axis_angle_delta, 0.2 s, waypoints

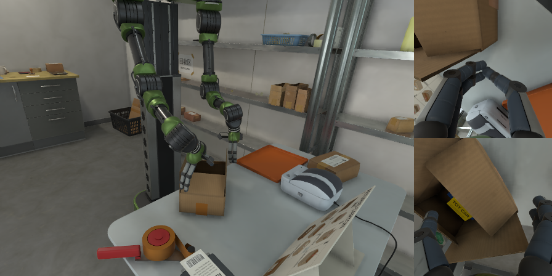R 614 -147 158, -8 17 -98, 32 -93 -19, 126, tips 0 -89 137, 12 88 138, -12 88 138. L 525 109 124, 37 -26 -89, -56 71 -43, 0, tips 0 7 145, 12 -3 146, -12 -2 146. Base. Camera 1298 -577 666, -76 52 -39, 55 84 4

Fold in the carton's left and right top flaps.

right position: -0.1 0.2 -4.0; rotation: -0.68 -0.71 -0.15 0.3; thumb: 0.0 0.0 0.0; index: 0.0 0.0 0.0; middle: 0.0 0.0 0.0
left position: -2.6 -1.2 -2.1; rotation: -0.26 0.90 -0.35 0.1; thumb: 0.0 -0.2 -0.1; index: 0.0 0.1 0.0; middle: 0.0 0.1 -0.1
base: 0.0 0.0 0.0
